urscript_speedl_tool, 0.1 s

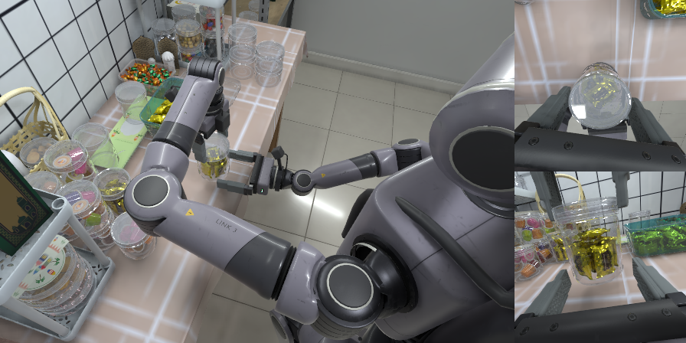R -43 707 548, -98 1 20, 20 -1 98, 94. L -79 616 552, 0 100 0, 48 0 88, 88. Camera 765, 4 79 61, 100 -6 0

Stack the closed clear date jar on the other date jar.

speedl(in_tool([0.010, 0.000, -0.145, 0.00, 0.00, 0.00]), a=5) # right
rq_move(0) # right
speedl(in_tool([0.126, -0.134, -0.131, -0.01, 0.00, -0.16]), a=5) # left
rq_move(44) # left
